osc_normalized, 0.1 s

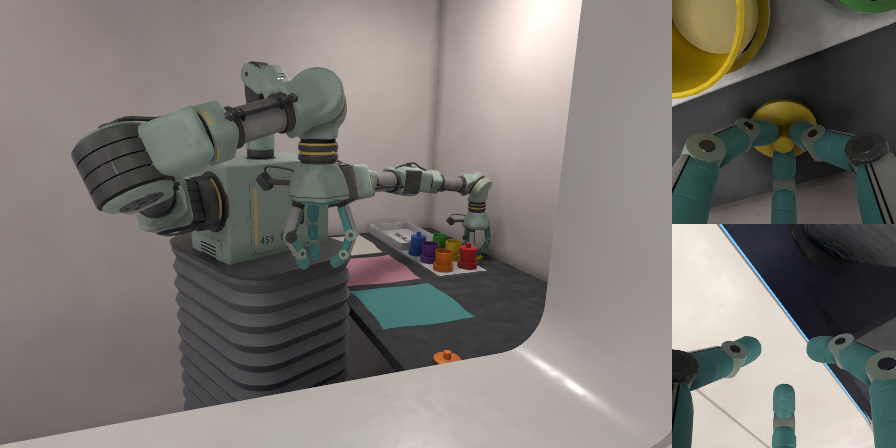R 382 -131 1169, 0 0 -100, 0 100 0, 39, tips 0 -28 146, 24 14 146, -24 14 146. L 81 849 906, 0 6 -100, -97 25 1, 11, tips 0 13 147, 12 -7 147, -12 -7 147. Base. Camera 919 -583 1396, -72 65 -24, 67 74 1

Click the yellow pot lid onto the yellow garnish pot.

[0.000, 0.000, 0.000, 0.000, 0.000, 0.000, 0.44, 0.000, 0.000, 0.000, 0.000, 0.000, 0.000, 0.000, 0.000, 0.000, 0.000, 0.000, 0.000, 0.000, 0.000, 0.000, 1.00, 0.000, 0.000, 0.000, 0.000, 0.000, 0.000, 0.000, 0.000, 0.000, 0.000, 0.000, 0.000]
